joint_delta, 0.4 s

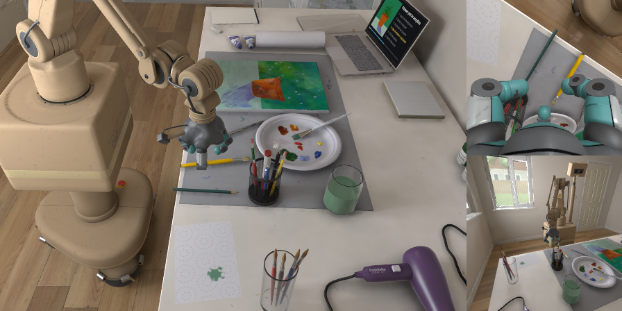R joints 35 35 133 0 90 -124, 487 -315 119, -1 0 -100, 1 100 0, 53, tips 0 -36 111, 33 19 112, -33 19 112. Torso joints 20. Camera 560 -1014 788, 0 72 -69, 100 2 1

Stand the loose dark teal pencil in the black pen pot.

R488596519503497524478t500511498i490494497m510494497
